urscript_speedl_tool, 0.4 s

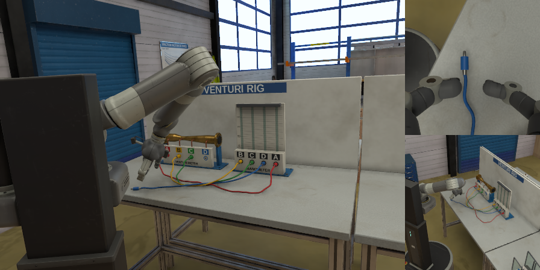R -284 418 1260, -45 89 12, 10 -8 99, 27, tips 0 -26 158, 30 125 157, 0 24 161, -30 122 160. Base. Camera 479, -1 20 98, 100 6 0

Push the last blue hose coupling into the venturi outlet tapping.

speedl(in_tool([-0.014, -0.017, 0.023, 0.06, 0.03, -0.04]), a=5)
rq_move(211)
set_thumb([0.000, 0.000, 0.000])
set_index([0.000, 0.000, 0.000])
set_middle([0.000, 0.000, 0.000])
set_ring([0.000, 0.000, 0.000])
set_base([0.000, 0.000, 0.000])
